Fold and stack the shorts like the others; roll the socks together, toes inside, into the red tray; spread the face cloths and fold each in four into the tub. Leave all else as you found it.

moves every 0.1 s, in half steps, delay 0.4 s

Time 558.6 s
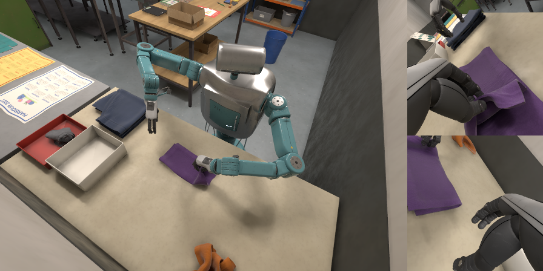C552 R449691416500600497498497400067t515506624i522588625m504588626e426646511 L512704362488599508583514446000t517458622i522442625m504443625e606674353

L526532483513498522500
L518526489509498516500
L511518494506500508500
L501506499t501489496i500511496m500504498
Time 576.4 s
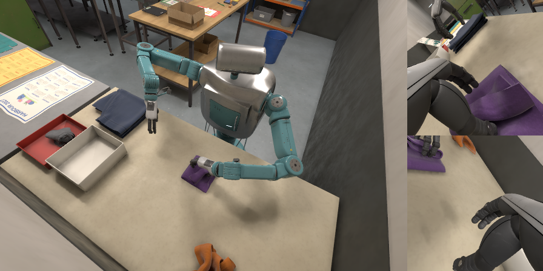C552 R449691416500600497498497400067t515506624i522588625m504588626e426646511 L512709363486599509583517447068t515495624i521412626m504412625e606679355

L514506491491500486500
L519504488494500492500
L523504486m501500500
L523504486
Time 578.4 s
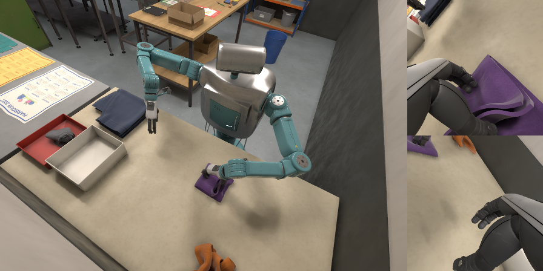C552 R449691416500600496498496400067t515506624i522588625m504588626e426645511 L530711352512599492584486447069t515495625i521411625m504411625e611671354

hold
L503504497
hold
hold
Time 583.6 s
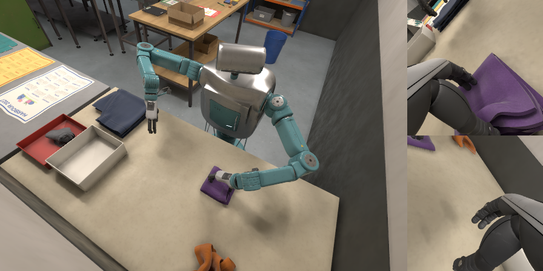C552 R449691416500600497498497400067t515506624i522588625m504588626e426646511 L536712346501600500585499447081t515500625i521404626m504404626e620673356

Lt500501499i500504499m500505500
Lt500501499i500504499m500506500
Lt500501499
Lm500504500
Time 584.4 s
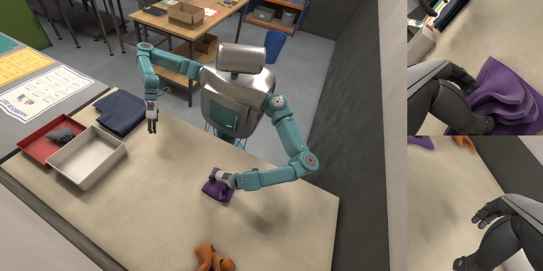C552 R449691416500600497498497400067t515506624i522588625m504588626e426646511 L536712346500600500585500447055t516486624i521416626m504415625e620673356

L505504497t499505500i500498500m500498500
L507504495501500501500t500510500i500492500m500492500
L507504495t500504500i501497500m500497500
L507504495t500508500i501491500m500491500
L505502497t500503500i501495499m500495500
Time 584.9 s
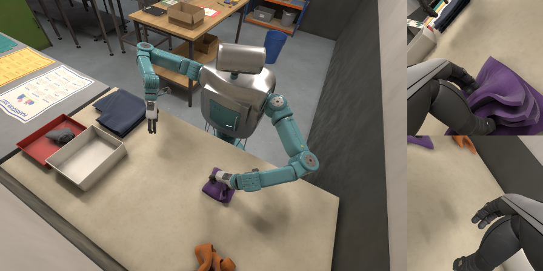C552 R449691416500600496498497400067t515506624i522588625m504588626e426646511 L536713346499600501585501447059t515490625i521415626m504415625e621673356

L507502495t500508500i500489499m499489500
L507504495500500500500t500511499i500488499m499485499
L504504498t500513498i500483496m499481498
Li500487495m500484498
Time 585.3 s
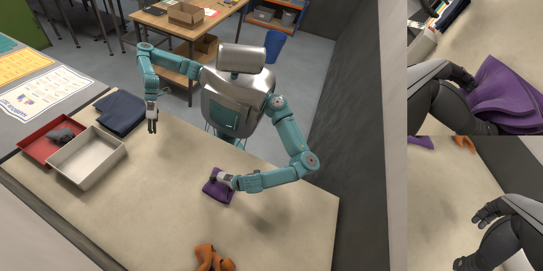C552 R449691416500600497498497400067t515506624i522588625m504588626e426646511 L537713345498600501585502447076t515498625i521407626m504407625e622673356

Li501491496m500489499
Li500497499m500495500
Li500504502m500499500
Li500507503m500503501
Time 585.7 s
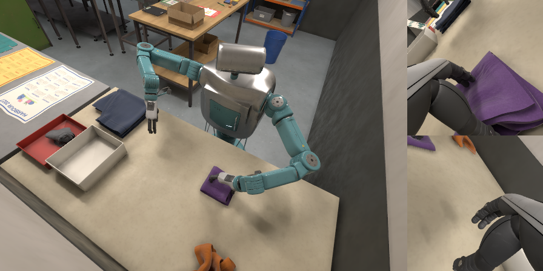C552 R449691416500600497498497400067t515506624i522588625m504588626e426646511 L538713345498600501585502447096t515509623i521393623m504392624e622673357

Li500506503m500504501
Li500504502m500506501
Li500504502m500506502
Lm500507501
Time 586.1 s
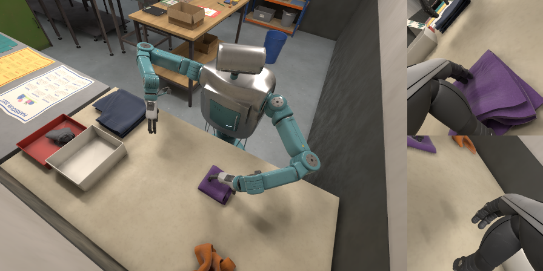C552 R449691416500600497498497400067t515506624i522588625m504588626e426646511 L538713345498600501585502447096t515512623i521390622m504385624e622673357

Lm500507502
hold
Lm500506501
hold
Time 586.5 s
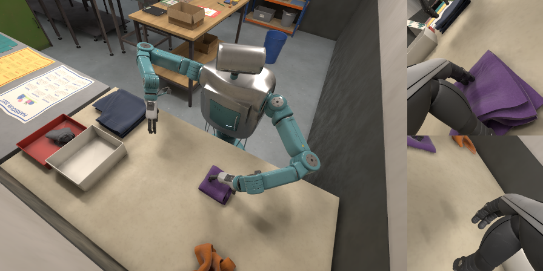C552 R449691416500600497498497400067t515506624i522588625m504588626e426646511 L538713345498600501585502447096t515512623i521395624m504389625e622673357

hold
Li500499500
hold
Li500498499
hold
Lm501503501
Li500496499
hold
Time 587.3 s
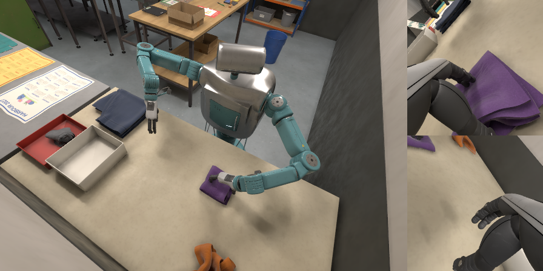C552 R449691416500600497498497400067t515506624i522588625m504588626e426646511 L538713345498600501585502447096t515512623i521397625m504394625e622673357

Li500495498
hold
Lm500502500
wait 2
Li500501500
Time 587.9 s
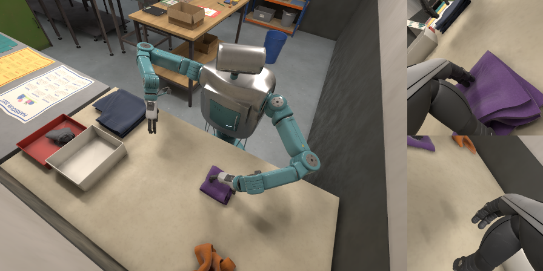C552 R449691416500600497498497400067t515506624i522588625m504588626e426646511 L538713345498600501585502447096t515512623i521394624m504394626e622673357

hold
Li500501500
Li500501500
Li500502500m500501500
Li500504501
Li500505502
Li500506502
Li500508503
Li500508502
Li500507502
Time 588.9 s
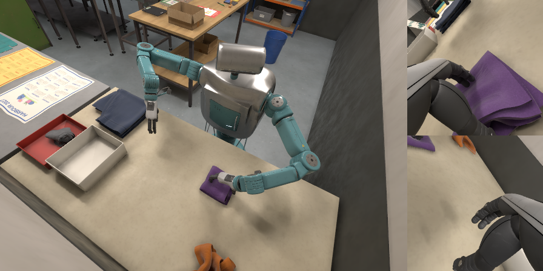C552 R449691416500600497498497400067t515506624i522588625m504588626e426646511 L538713345498600501585502447096t515512623i521394623m504394625e622673357

Li500506501m499500501
Li500505501
Li500505501m499499501
Lm500498500
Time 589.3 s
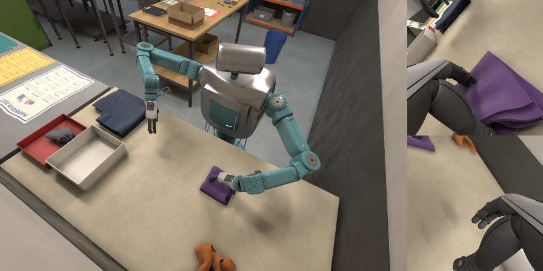C552 R449691416500600497498497400067t515506624i522588625m504588626e426646511 L538713345498600501585502447096t515512623i521401626m504395625e622673357

Li500504501
hold
hold
Lm500498499
Li500503500
Li500502500
Lm500498499
Lm500498500
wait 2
Li500503501m500498500
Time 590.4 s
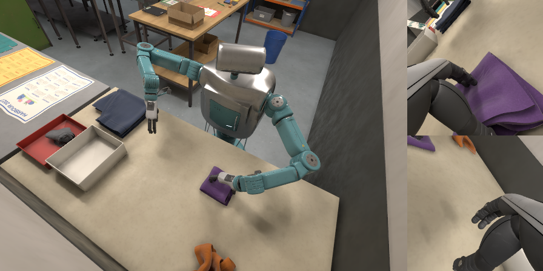C552 R449691416500600497498497400067t515506624i522588625m504588626e426646511 L538713345498600501585502447096t515512623i521404626m504394625e622673357

Lt500497501i500507501m500502500
L500494500t500500501i500504501m500499500
L500486500499498499500t500497501i500507501m500502500
L500472500499494499500t500499500i500504501m500501500
L499460499500488500500t500499500i500501501m500501500
L497462500500480500500t500498501i500493499m500502500
L497474503500472500500t500497501i500491498
L496480502500466500500t500497501m500501500
L496482502500466500500t500492502i500498499m500502500
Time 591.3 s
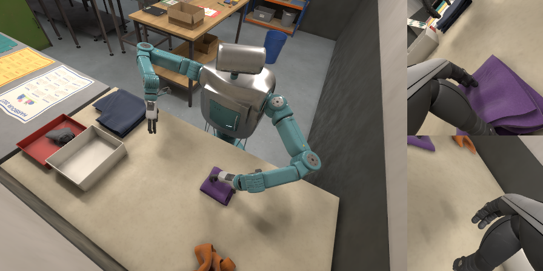C552 R449691416500600497498497400067t515506624i522588625m504588626e426646511 L538710345499600501586502449093t515511623i521409627m504395625e623672356

L495486503500466500500t500499500i500494498m500503500
L495488503500464500500t500496501i500494499e517484505
L495492503500464500500t500503499i501490497m500501500
L496496504500466500500t500501499i501497498m500502500
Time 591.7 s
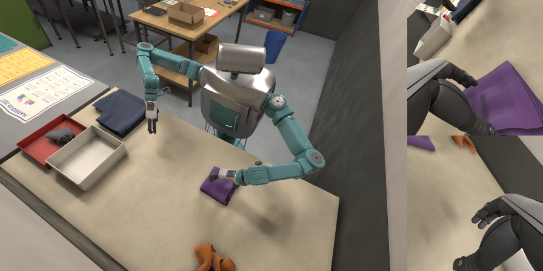C552 R449691416500600497498497400067t515506624i522588625m504588626e426646511 L538704345498600501594502466092t515507624i521405627m504397625e626669357

L497500503500466500500t500501500i500499500
L496500502500464500500t500492501i500505501m500504500
L496500502500464500500t501500500i500501500m500501500
L497500503500466500500t500493501i500506501m500502501
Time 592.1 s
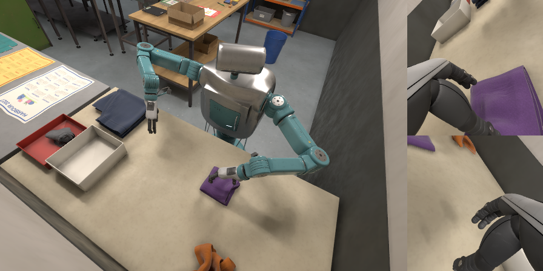C552 R449691416500600496498496400067t515506624i522588625m504588626e426646511 L537701346499600500600501492089t515504625i521400626m504399625e629667358

L497502503500466500500t500503499i500495498m500501500
L496502504500466500500i500495498
L495502503500464500500
L496502502500464500500t500501499
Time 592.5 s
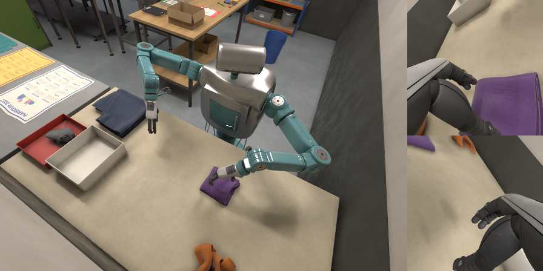C552 R449691416500600497498497400067t515506624i522588625m504588626e426646511 L536701346499600500598501518083t515501626i521404627m504402625e630666358

L497502503500466500500i500496498
L497502503501466499500i500496498
L497502503501466499500t500497500i500494498m500502500e481496491
L499502501500464500500t500499500i500491498m500501500
